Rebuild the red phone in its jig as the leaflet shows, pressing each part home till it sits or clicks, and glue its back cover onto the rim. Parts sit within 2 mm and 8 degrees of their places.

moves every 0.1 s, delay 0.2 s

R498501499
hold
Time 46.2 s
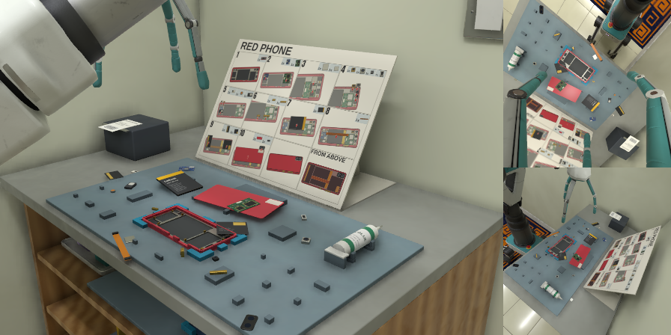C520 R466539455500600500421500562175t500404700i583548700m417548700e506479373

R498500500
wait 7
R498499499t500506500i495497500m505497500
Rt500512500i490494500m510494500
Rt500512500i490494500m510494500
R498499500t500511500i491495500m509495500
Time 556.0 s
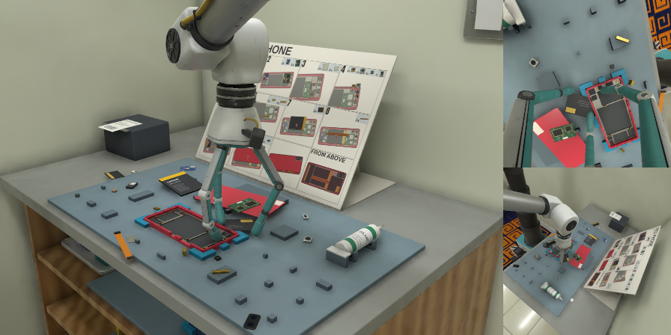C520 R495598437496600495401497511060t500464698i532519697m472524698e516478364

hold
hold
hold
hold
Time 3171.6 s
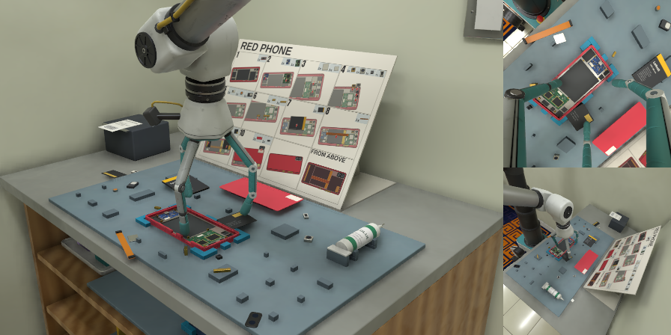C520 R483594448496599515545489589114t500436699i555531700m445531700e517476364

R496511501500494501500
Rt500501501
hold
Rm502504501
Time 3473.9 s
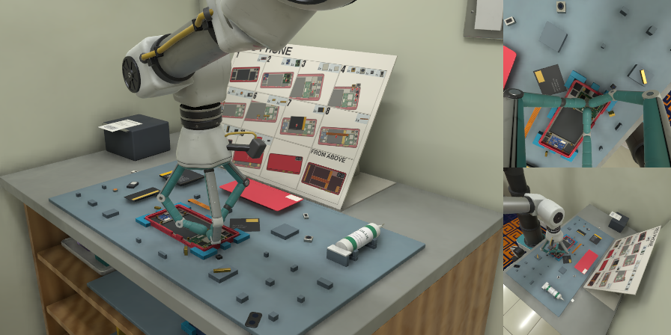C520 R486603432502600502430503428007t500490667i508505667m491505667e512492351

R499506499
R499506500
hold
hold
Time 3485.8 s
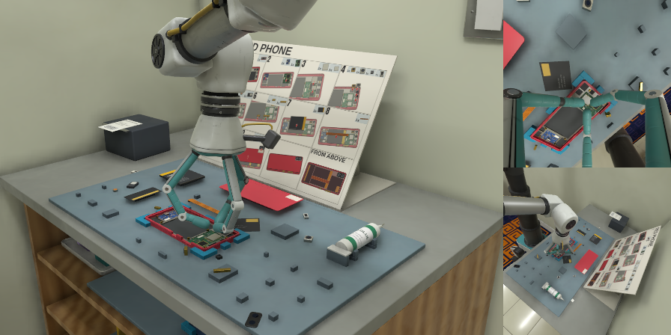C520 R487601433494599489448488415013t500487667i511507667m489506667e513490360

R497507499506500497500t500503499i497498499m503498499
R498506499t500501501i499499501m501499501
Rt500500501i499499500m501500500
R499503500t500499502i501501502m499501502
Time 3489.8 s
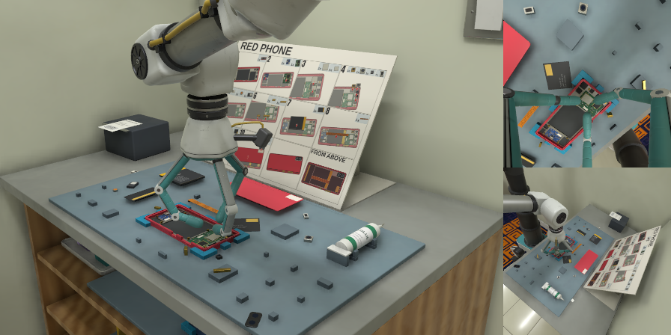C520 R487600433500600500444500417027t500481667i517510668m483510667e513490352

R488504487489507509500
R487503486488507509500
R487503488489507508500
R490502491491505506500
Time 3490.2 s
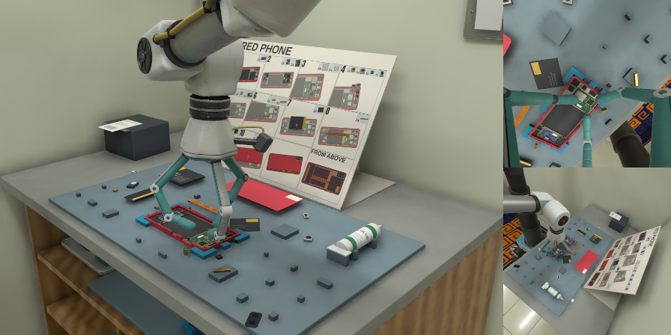C520 R484601429492599491439489421034t500477668i520512668m480512667e513490354

R492502493494504504500
R495504496496502502500
R497505498
R498506499
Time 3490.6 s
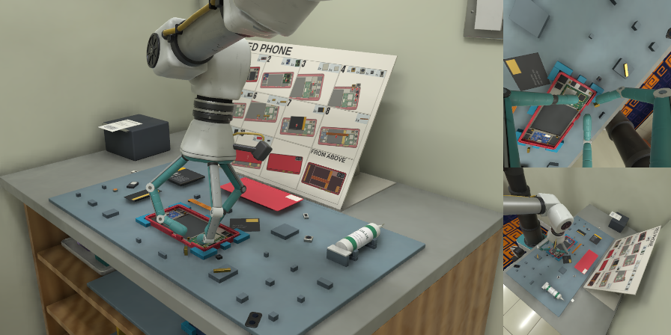C520 R481601426485597483436477427034t500477668i520512668m480512667e513491357

R499506500e500500506
R500505500
R500502501
hold
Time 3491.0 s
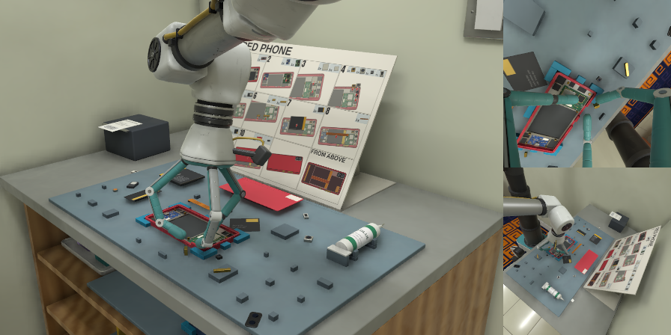C520 R480603425484597481436476427034t500477668i520512668m480512667e513491358

R499499500
hold
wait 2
R498499499
R499497500
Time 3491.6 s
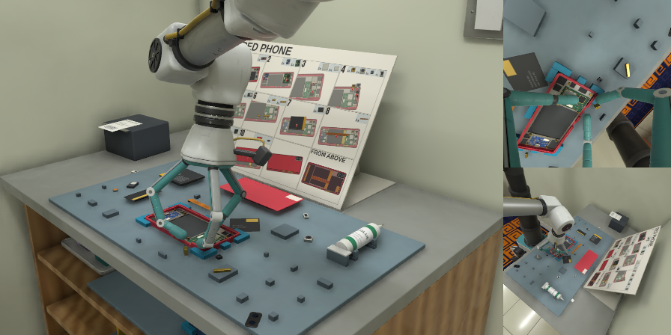C520 R481603425485597482436476427034t500477667i520512668m480512667e513491359

R502494503
R505492507
R510493513
R513496516
R513498516
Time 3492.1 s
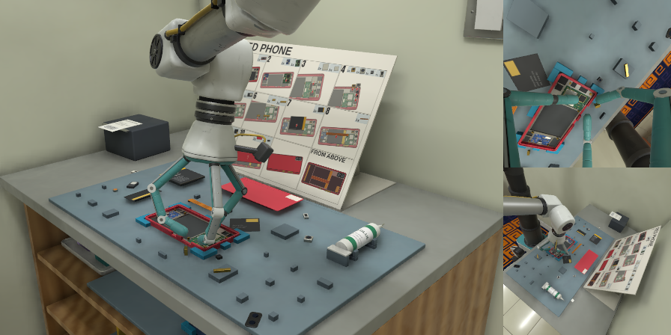C520 R481601426485597482436476427034t500477667i520512668m480512667e513490359

R511499514
R507500509
hold
R500500501500500500500
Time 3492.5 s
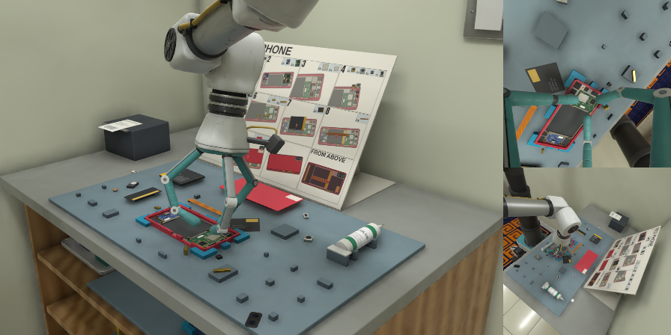C520 R486600431484597481436476427034t500477667i520512668m480512667e513490362

hold
hold
hold
R499499499502500498500t500503500i497498500m502498500
R499498499504499497500t500505500i496497500m504497500
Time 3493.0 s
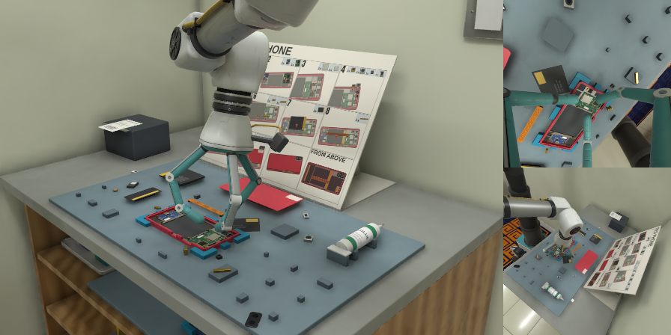C520 R487600433484597481436476427034t500477667i520512668m480512667e513490363

R499498499508499493500t500505500i496498500
R499499500511498491500t500501499i498499499m502499499
R498500500512498490500t500504498i495497498m505498498
R498500500511498490500t500501500i499499500m501499500
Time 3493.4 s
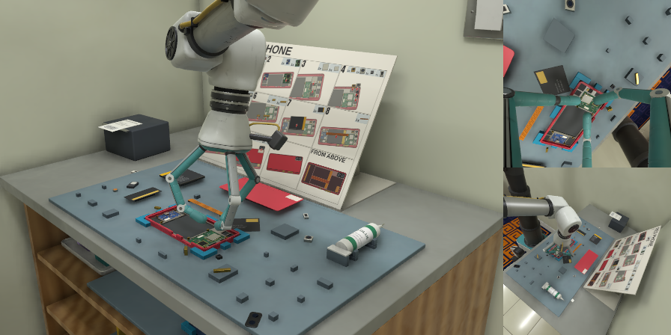C520 R487599433487598485436480426025t500482667i516509668m483509667e513489361

R498502500508499493500t500503499i497498499m503498499
R498502500506500495500t500499501i502501501m499501501
R498503500503500498500m499501501
hold
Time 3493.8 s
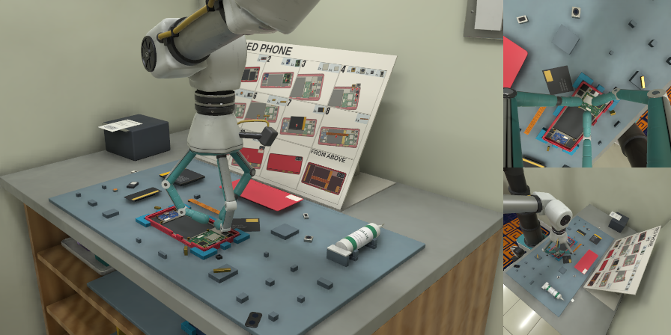C520 R488599434498600497436497423019t500484666i513507667m486508666e513490355

hold
hold
hold
hold
hold
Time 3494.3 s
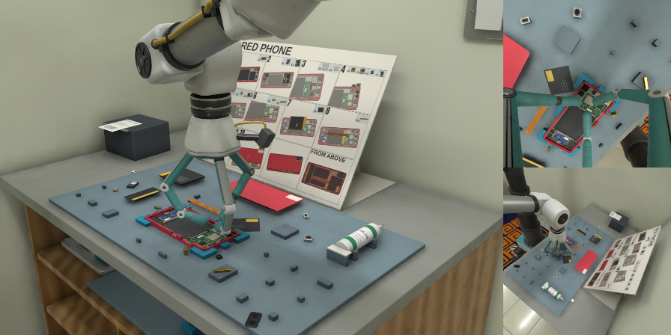C520 R488600434500600500436500423021t500483667i515508667m485509667e513490353

R496501497498500501500t500494500i505503500m495503500
R494501494496501503500
R489502489492501506500t500495500m496502500
R486503485489502509500
R484504483488501510500
R485503485489501509500
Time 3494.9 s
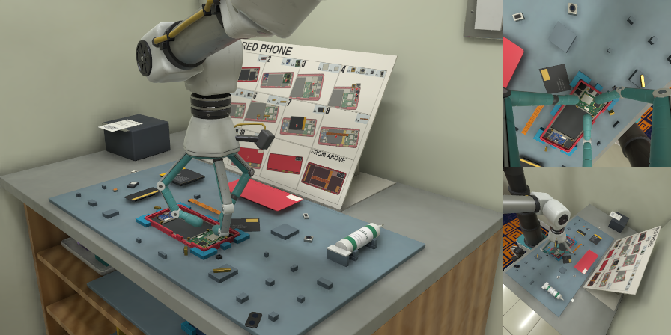C520 R487600432497600496435495424033t500477667i520511667m481511667e513490354

R488502488492501507500
R491502492495501505500
R495503495
R497505497
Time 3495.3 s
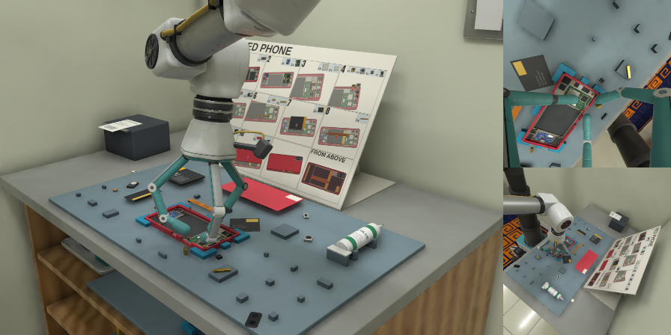C520 R481601427487598484436479426033t500476667i520511667m480511667e513491357

R498506499499500500500e500499507
R499506500e499501508
R500504501e500499507
R501502502e499501505
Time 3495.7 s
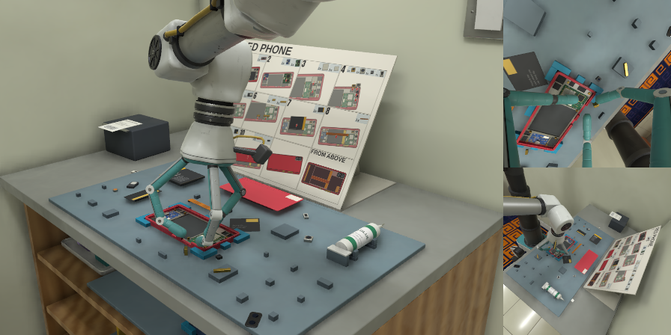C520 R480602425484597482436476427033t500476667i520511667m480511667e513491358

hold
R501501502t500500501
hold
hold
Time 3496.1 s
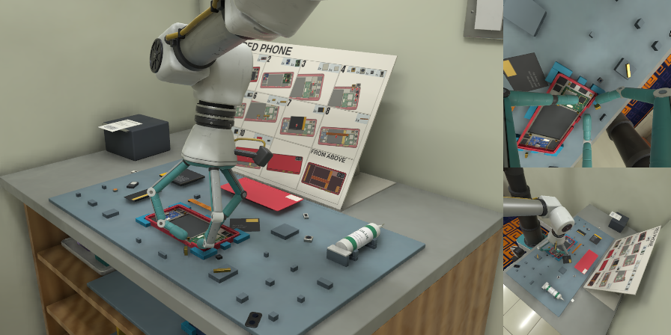C520 R481603426484597482436476427033t500477667i520511667m480511667e513491359

Rt500498501
hold
Rt500497501
hold
Rt500497501
hold
R498500500t500497501
R498500499t500496502
R497499499
R498500499
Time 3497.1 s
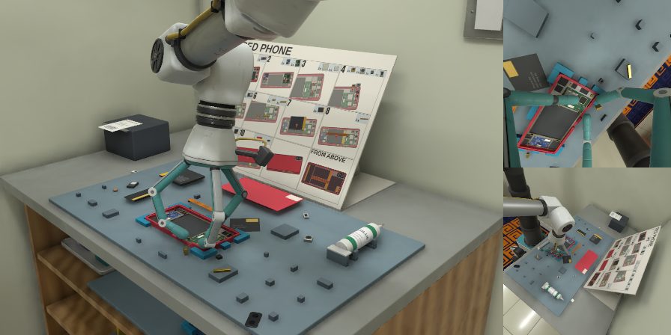C520 R481603426484597482436476427033t500477667i520511667m480511667e513491359

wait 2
R498499499
R499498500t500498501
R501494503
R505492507t500499500
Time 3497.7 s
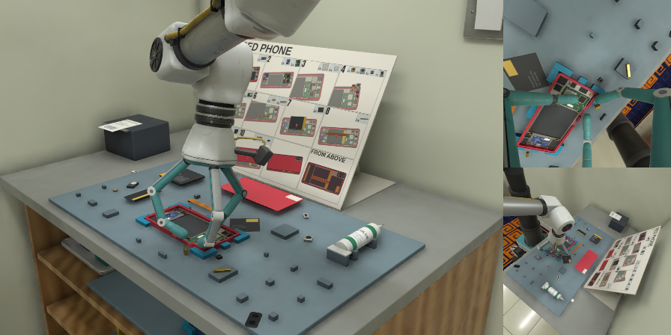C520 R481603426484597482436476427034t500476668i520511667m480511667e513491359

R509493512t500502499
R513496515
R513498515t500502499
R511499513
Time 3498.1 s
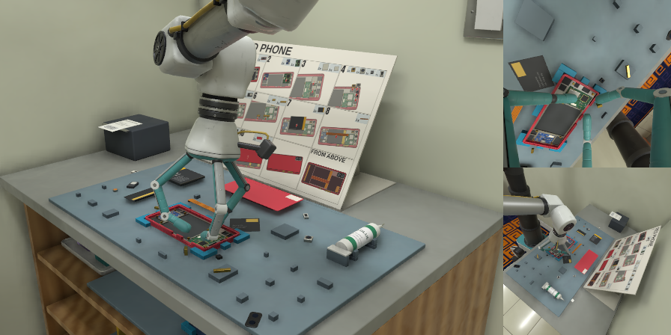C520 R482600428484597482436476427035t500474668i520511667m480511667e513490360

R506500508
R502500504
hold
hold
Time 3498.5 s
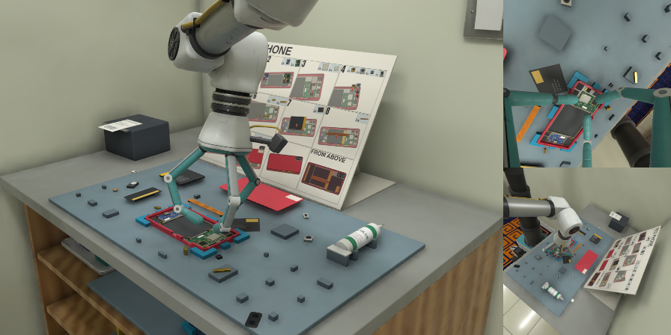C520 R487600432484597481436475427034t500476667i520511667m480511667e513489363

hold
R506499502501504500500
R516497504501509500500
R536497508501518501500
R552498512501526501500
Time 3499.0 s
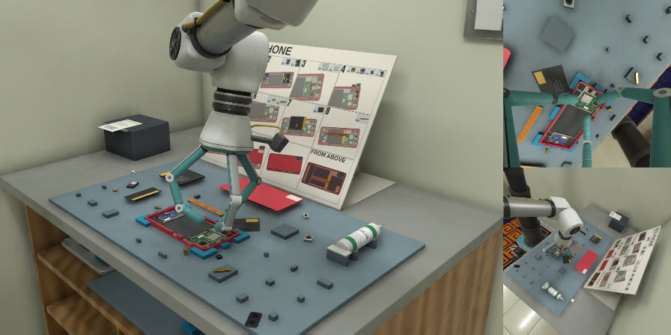C520 R487600433484597482436476427034t500476667i520511667m480511667e513489363

R565499515501532502500
R569500516501534503500e500499512
R571500517500535504500e497502520
R571500517500535504500e496504531
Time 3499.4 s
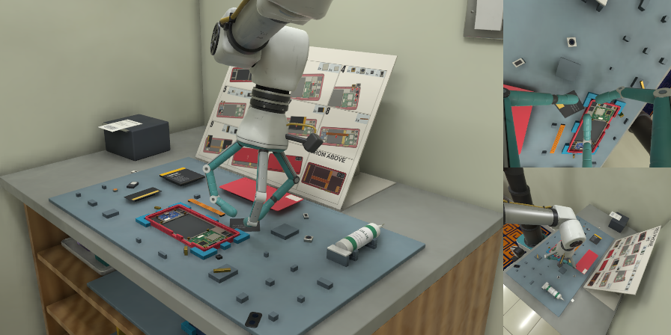C520 R502599437479597488420475446034t500476667i520511667m480511667e514488362

R569500516499534505500
R565499515498532505500
R552498511498526505500
R536498508498519504500
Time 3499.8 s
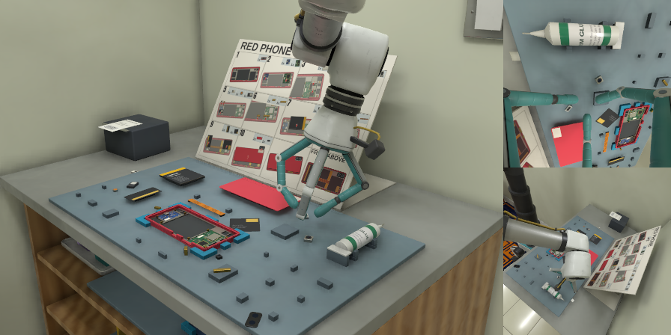C520 R525599444470595497406470482034t500476667i520511667m480511667e513488368

R526498506499514502500
R519496504499511502500
R512496502499508501500e474511553
R501497498499504502500e475514544
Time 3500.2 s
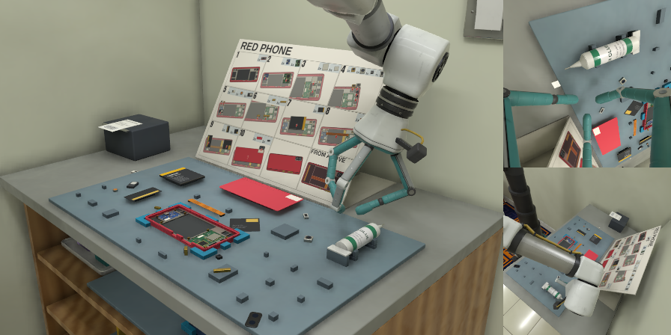C520 R541599448464593504407464507034t500476667i520511667m480511667e509491381

R492500494
hold
R491498494499500500500
hold
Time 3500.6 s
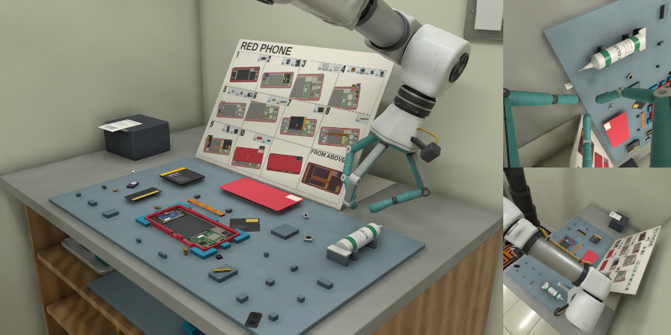C520 R545599450462592506409461513034t500476667i520511667m480511667e504494391

hold
hold
hold
hold
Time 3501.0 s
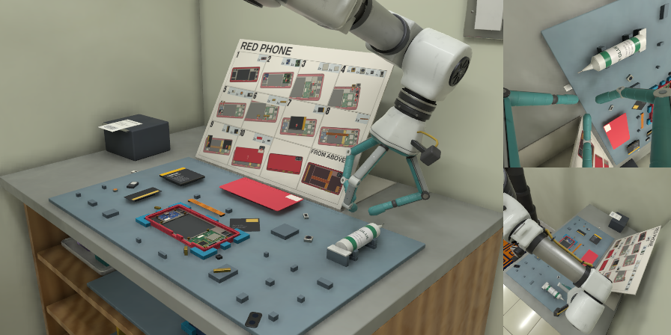C520 R545599449461592505409461514034t500476667i520511667m480511667e501494395

hold
R478491512502494501500e487497523
R471487536507489498500e471492557
R493496493500502498500e470494556
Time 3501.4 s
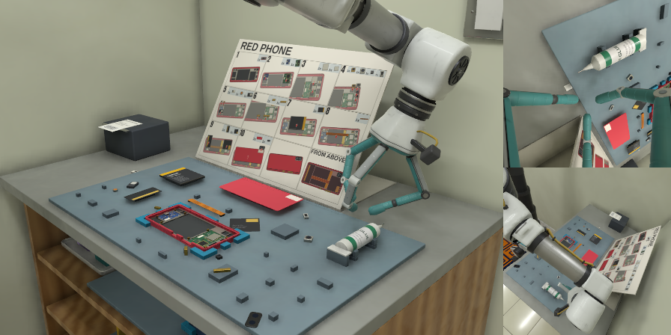C520 R545599449461592505409461514034t500476667i520511667m480511667e501494396

R500499479e481500536
R505503465495509500500e502510501
R499500485e512514486
Re515512483
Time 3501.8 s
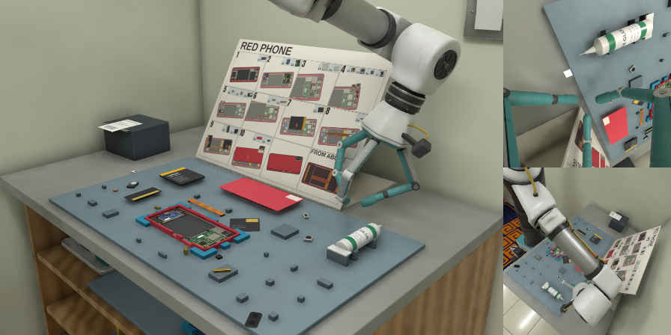C520 R544599452462593506408462512034t500476667i520511667m480511667e491491414

R498499493498501500500
hold
hold
hold
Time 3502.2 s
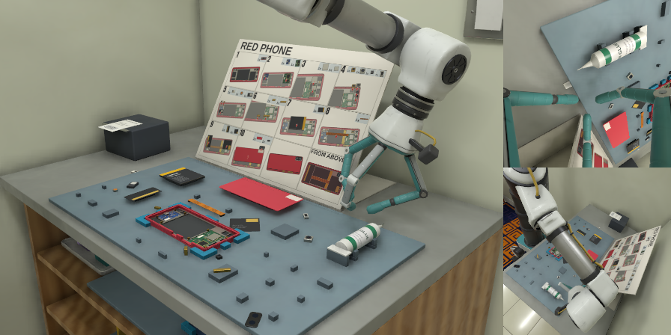C520 R545599450461592505409461513034t500476667i520511667m480511667e491493415

hold
hold
R495501497501501499500
R496504497502502498500
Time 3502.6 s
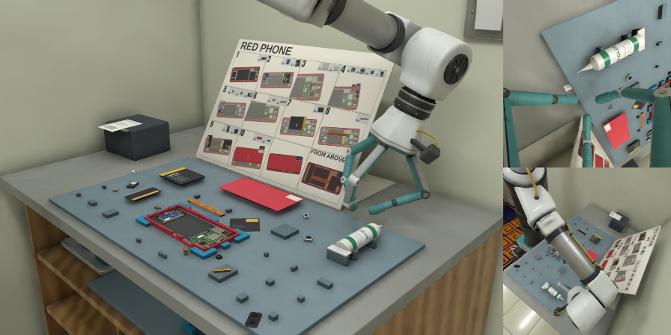C520 R545599449461592504409461514034t500476667i520511667m480511667e491493415

R497506497
R497506497502502498500
hold
hold
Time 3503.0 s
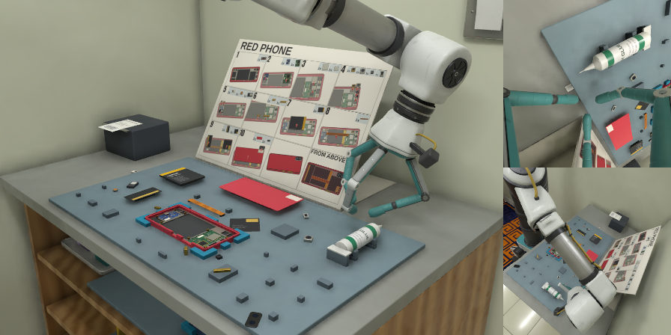C520 R546601449463593506409462515034t500476667i520511667m480511667e491493415

hold
hold
hold
hold
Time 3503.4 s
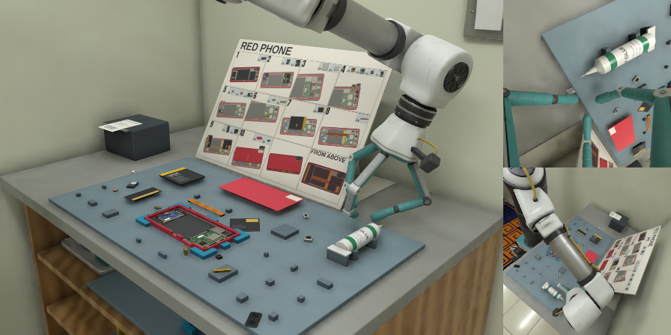C520 R546602449463593507409463516034t500476667i520511667m480511667e491494414

hold
hold
hold
R494497497
hold
R493497497
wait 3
R497499491499502500500
